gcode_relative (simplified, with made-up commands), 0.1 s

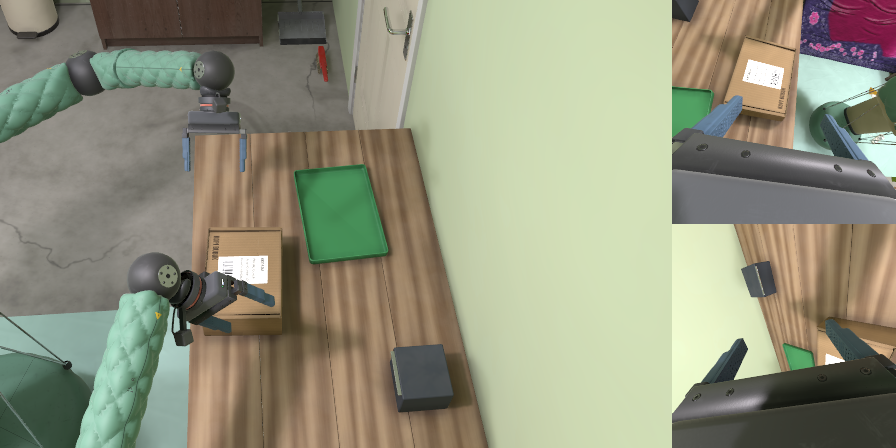R 661 -443 266, 67 -23 -71, -67 23 -71, 110. L 743 -59 253, -30 -64 -71, -91 42 0, 110. Base. Camera 469 -1050 1382, 32 52 -80, 89 -45 6

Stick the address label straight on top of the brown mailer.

M2
